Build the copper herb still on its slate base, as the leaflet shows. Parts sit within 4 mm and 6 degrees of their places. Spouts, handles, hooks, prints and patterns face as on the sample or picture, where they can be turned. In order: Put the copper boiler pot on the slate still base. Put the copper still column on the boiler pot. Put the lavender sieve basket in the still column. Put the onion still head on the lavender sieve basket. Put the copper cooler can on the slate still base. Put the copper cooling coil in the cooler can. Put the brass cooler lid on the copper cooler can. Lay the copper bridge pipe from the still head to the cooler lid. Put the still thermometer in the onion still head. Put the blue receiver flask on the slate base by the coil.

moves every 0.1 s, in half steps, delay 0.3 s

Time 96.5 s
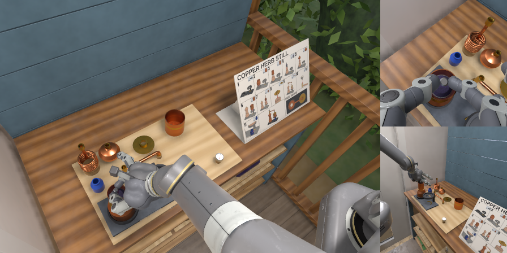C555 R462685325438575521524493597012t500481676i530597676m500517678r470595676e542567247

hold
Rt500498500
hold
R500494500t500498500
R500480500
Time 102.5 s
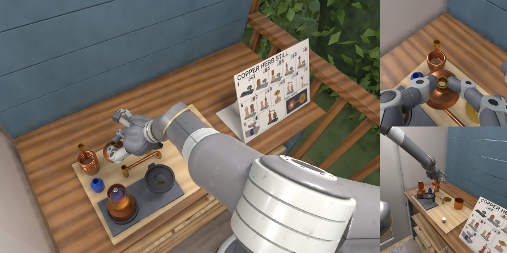C555 R457676356432570521526496596012t500479675i530595676m500514677r470595676e534566271

R516458416500498500500
R514474420500496500500
R508490431
R505502451
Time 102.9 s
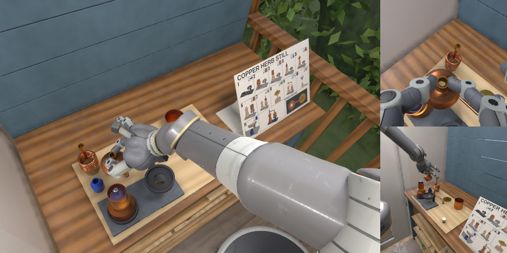C555 R461664338432570521525496597012t500479675i530595676m500514677r470594676e549552260

R502510468
R500510482
R499508494
R499504498
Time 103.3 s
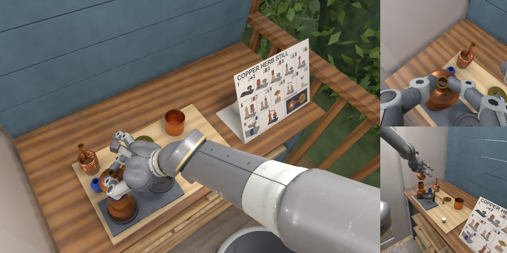C555 R462663326432571520524496597012t500479675i530595676m500514677r470594676e555550254

hold
R502500499
R502502499
R500510500
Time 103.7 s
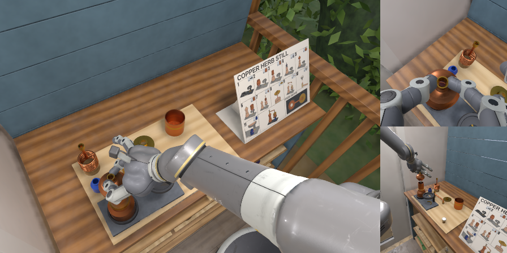C555 R462664325432571520524496597012t500479675i530595676m500514677r470594676e554550253

R500518500502500499500
R500520500
R500520500
R501520502
